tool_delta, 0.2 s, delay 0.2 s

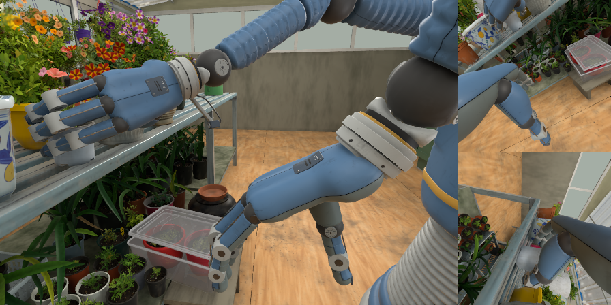R -297 113 480, -91 40 10, -14 -5 -99, 107, tips 27 8 198, 37 141 200, 7 141 200, -22 142 194. L 84 296 332, 0 100 0, 99 0 -16, 154, tips 26 17 196, 37 -167 198, 7 -168 200, -22 -169 194. Camera 712, 0 30 95, 100 1 0

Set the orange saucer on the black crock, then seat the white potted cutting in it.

R500497509499499501491t500505500i500496500m500495500r500496500 L500500500
